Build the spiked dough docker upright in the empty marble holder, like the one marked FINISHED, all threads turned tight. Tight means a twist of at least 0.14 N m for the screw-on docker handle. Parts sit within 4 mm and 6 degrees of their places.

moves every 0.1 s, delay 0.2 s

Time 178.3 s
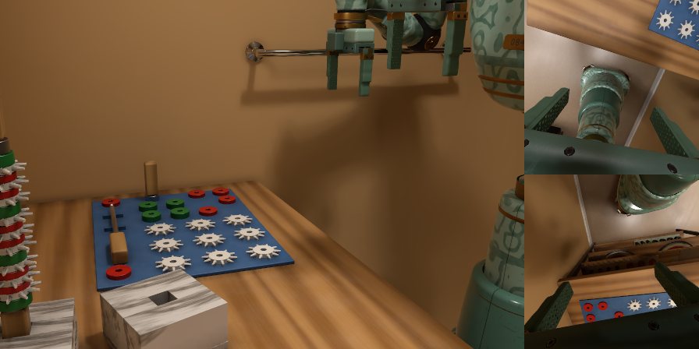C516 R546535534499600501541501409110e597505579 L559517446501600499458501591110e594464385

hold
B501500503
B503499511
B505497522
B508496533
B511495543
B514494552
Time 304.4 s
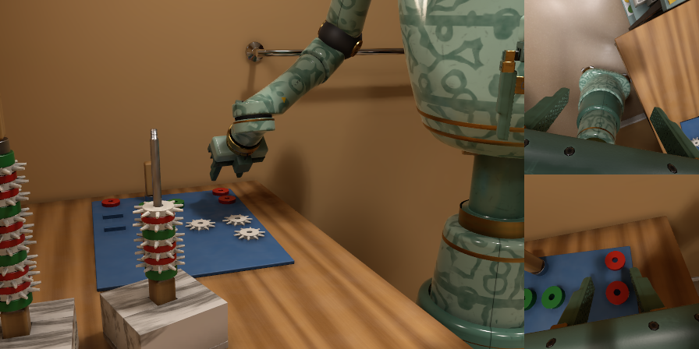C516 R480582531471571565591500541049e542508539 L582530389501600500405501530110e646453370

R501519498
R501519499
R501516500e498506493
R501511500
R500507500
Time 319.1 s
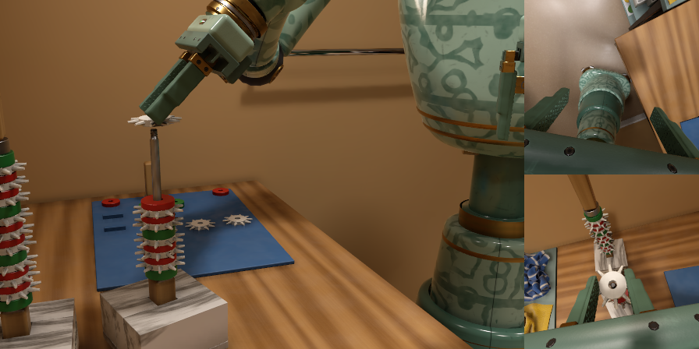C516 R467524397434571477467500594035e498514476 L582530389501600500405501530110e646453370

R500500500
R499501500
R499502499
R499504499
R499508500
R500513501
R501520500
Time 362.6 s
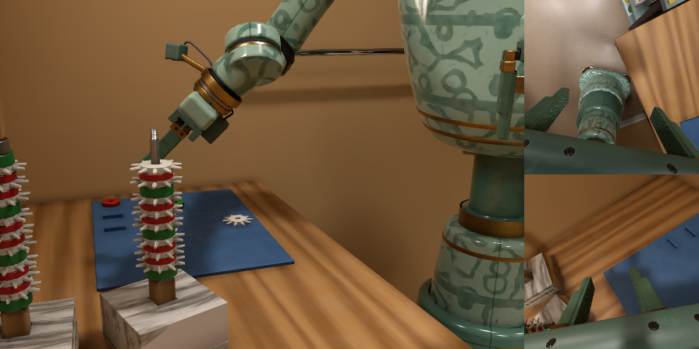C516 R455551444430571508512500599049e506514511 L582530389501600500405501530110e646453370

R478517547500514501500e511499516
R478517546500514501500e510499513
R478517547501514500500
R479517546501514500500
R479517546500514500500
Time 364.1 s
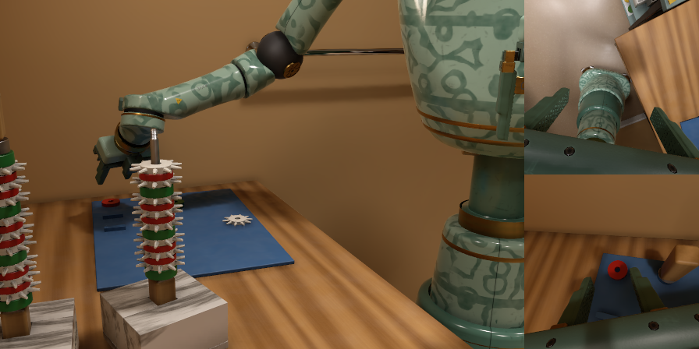C516 R420580520457570556579500561049e508516511 L582530389501600500405501530110e646453370

R496504508
hold
hold
hold
hold
hold
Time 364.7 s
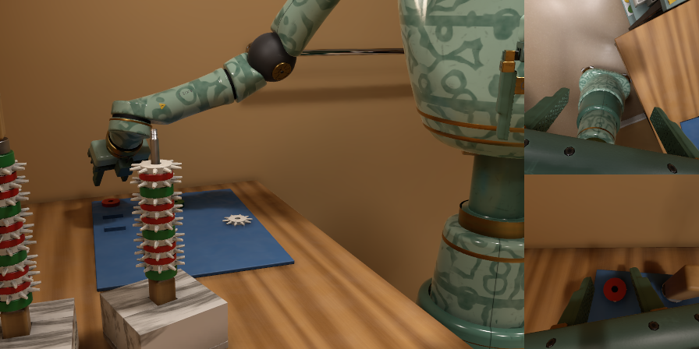C516 R417582525460571559583500556049e505516507 L582530389501600500405501530110e646453370

R499504500
R498509500
R498514500
R498518500
R499518499
R500515499
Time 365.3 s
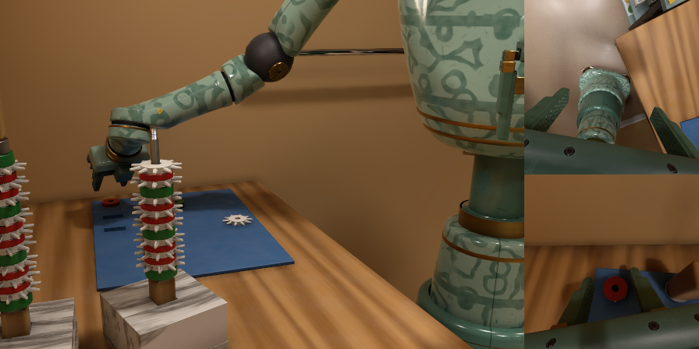C516 R417586525460570559583500556049e503516504 L582530389501600500405501530110e646453370

R500510500
R500506500
R500503500
hold
hold
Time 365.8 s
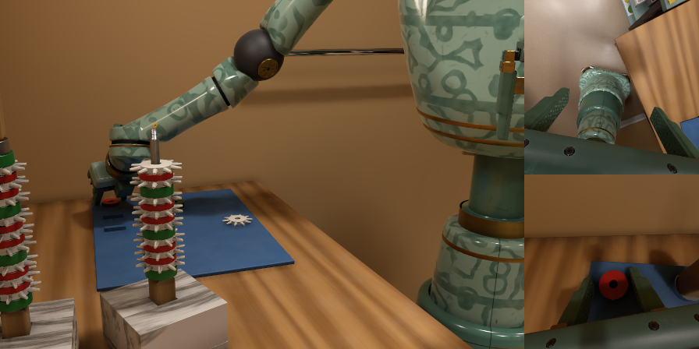C516 R416593525460570559583500556049e499514497 L582530389501600500405501530110e646453370

R501499500500500500460
R501500500500500500460
R500500501500500500465
hold
hold
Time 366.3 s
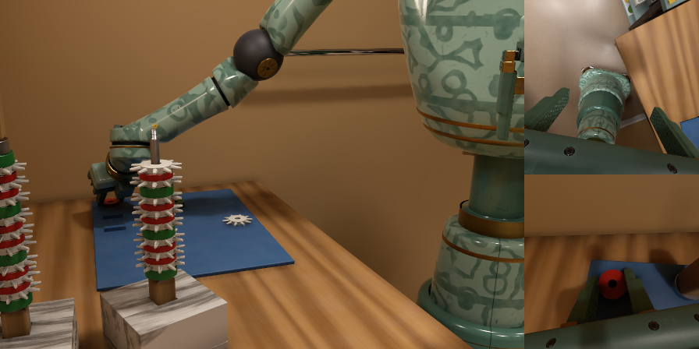C516 R416593525460570559583500556035e499514496 L582530389501600500405501530110e646453370

R500500500
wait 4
R501501500
hold
hold
R501495499
R502488497500499500500
R505478488500496500500
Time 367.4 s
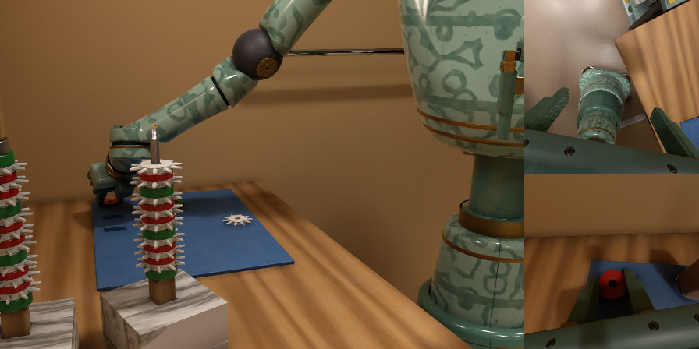C516 R416593525460570559583500556035e499515497 L582530389501600500405501530110e646453370

R509473478500492500500e526508528
R513471467500489500500
R516472459500486500500
R517473455500485500500
R517474455500485500500e514500515
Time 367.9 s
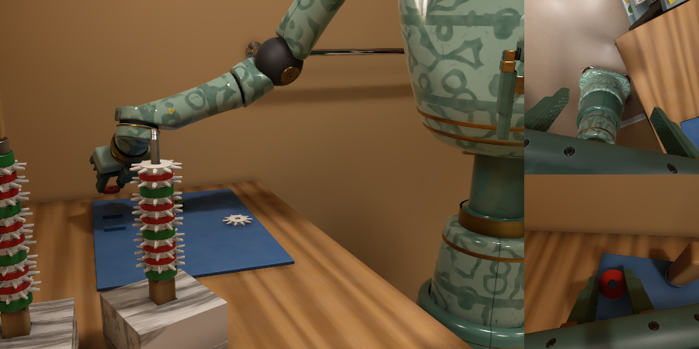C516 R421580513452570552574500567035e513519510 L582530389501600500405501530110e646453370

R517473455500484500500
R517473454500484500500
R516473454500485500500
R516473454500484499500e497496505
R517473453499484500500e493495505
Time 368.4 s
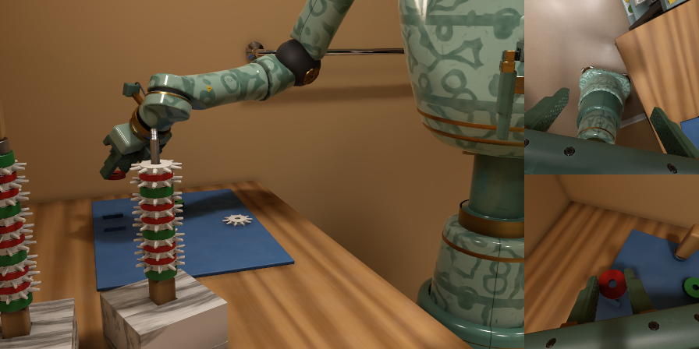C516 R430565488439570536551500586035e519519516 L582530389501600500405501530110e646453370

R517473454499484500500
R517473453500484500500
R517472452500484500500
R518472452500484500500e483495492
R518473453500484500500e480494490
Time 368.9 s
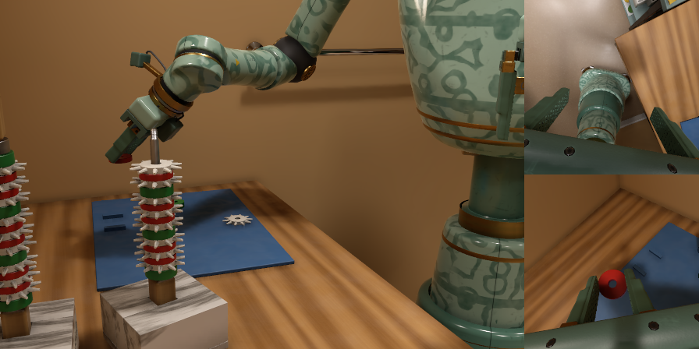C516 R439552465432571519527500596035e515517517 L582530389501600500405501530110e646453370

R518473453500484500500e479494486
R518472453499484499500e478494482
R518472453499484499500e478494479
R518473452500484500500e478494475
R519473452500484500500e479493472
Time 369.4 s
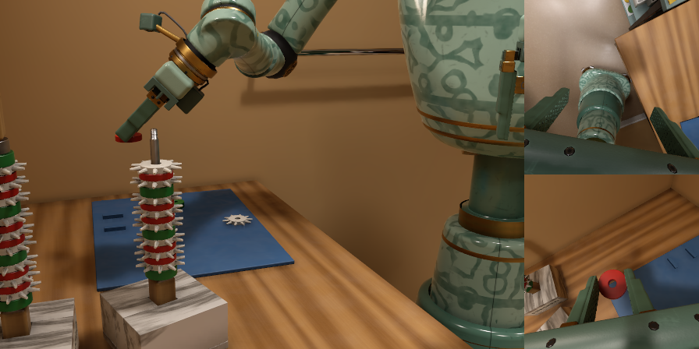C516 R449538440429571498497500600035e505514510 L582530389501600500405501530110e646453370

R519473453499485500500e481493469
R519478454499488500500e485495465
R518484455499491500500e489497462
R517491459500495500500
R515497464500498500500
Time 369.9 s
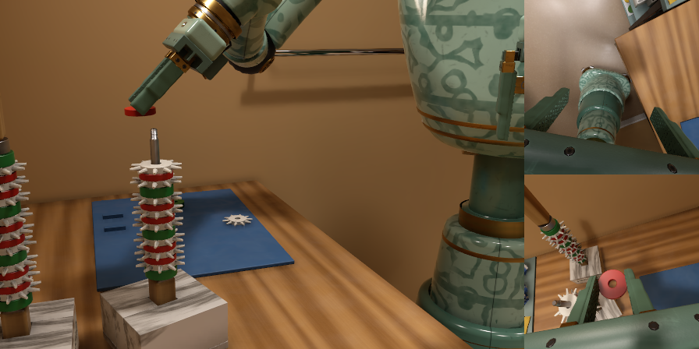C516 R460524415432571479471500596035e494511494 L582530389501600500405501530110e646453370

R511501472
R508504482
R504505492
R501504498
R500502500
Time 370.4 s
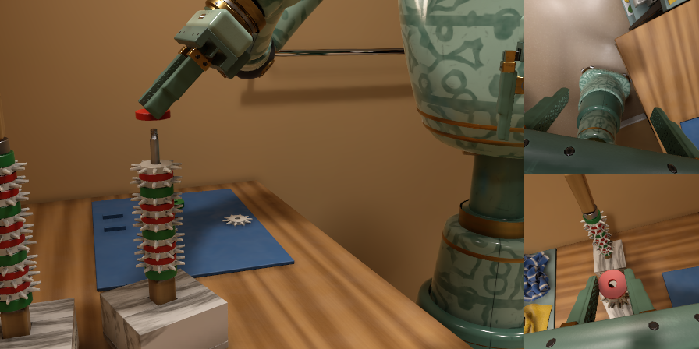C516 R467523398434571477467500594035e494512477 L582530389501600500405501530110e646453370

hold
hold
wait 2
R500500500
R499502500
R499505500
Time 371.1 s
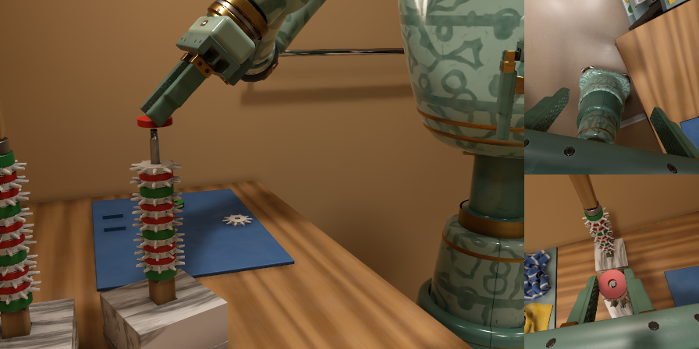C516 R467525397433571477467500594035e495513477 L582530389501600500405501530110e646453370

R500508500
R500511500
R500516500
R501520501
R501517501
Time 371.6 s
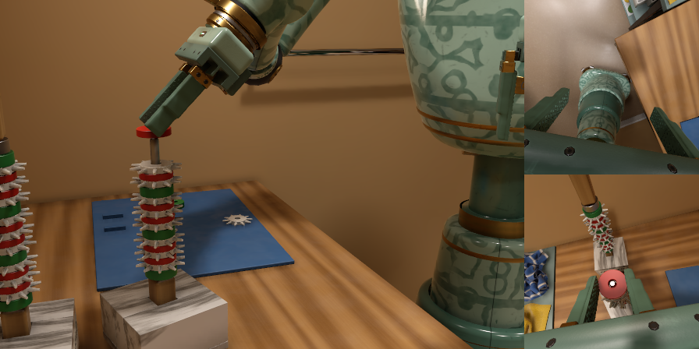C516 R466529397434571477467500594035e499515478 L582530389501600500405501530110e646453370

R500511500499500500514
R500505501
hold
hold
hold
